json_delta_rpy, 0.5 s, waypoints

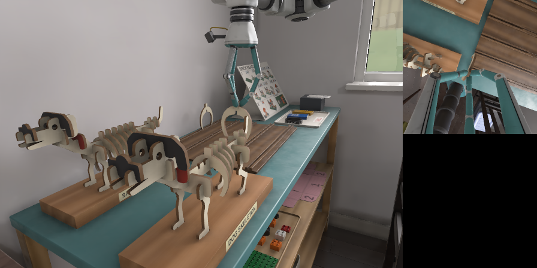R 407 -275 206, 5 3 -100, -63 -78 -5, 4, tips 0 -12 200, 6 1 199, -6 2 200. Base. Camera 471 460 342, 6 -95 -29, -100 -4 -5

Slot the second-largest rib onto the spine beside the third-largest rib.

{"arm": {"position": {"x": 2.7, "y": 23.5, "z": 77.8}, "rotation": {"roll": -1.3, "pitch": 2.8, "yaw": 2.7}, "grip": 0.03, "thumb": {"thumb_x": 0.0, "thumb_y": 17.6, "thumb_z": -6.5}, "index": {"index_x": -4.1, "index_y": -12.6, "index_z": -3.7}, "middle": {"middle_x": 3.8, "middle_y": -12.3, "middle_z": -3.5}}, "base": {"forward": 0.0, "left": 0.1, "turn_left": 0.0}}
